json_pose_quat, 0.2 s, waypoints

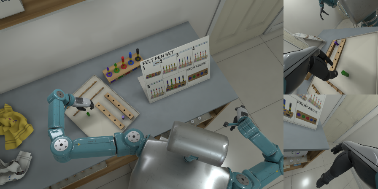R 463 -193 137, 0 1 -100, 100 0 0, 96, tips 15 -12 123, 21 106 124, 4 106 125. L 213 573 88, 3 -4 -100, -57 82 -5, 12, tips 15 -28 124, 16 -66 125, 6 -44 74. Base. Camera -74 121 1384, 35 15 -93, 40 -92 0
{"right": {"position": [0.463, -0.193, 0.137], "rotation": [0.002, -0.707, -0.708, -0.002], "gripper": 0.096, "thumb": [0.015, -0.012, 0.123], "index": [0.021, 0.106, 0.124], "middle": [0.004, 0.106, 0.125]}, "left": {"position": [0.213, 0.573, 0.088], "rotation": [0.007, -0.299, 0.954, -0.023], "gripper": 0.012, "thumb": [0.015, -0.028, 0.124], "index": [0.016, -0.066, 0.125], "middle": [0.006, -0.044, 0.074]}, "base": [0.000, 0.000, 0.000]}

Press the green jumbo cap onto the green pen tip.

{"left": {"position": [0.200, 0.576, 0.073], "rotation": [0.004, -0.299, 0.954, -0.022], "thumb": [0.015, -0.029, 0.124], "index": [0.016, -0.065, 0.125], "middle": [0.006, -0.043, 0.074]}}
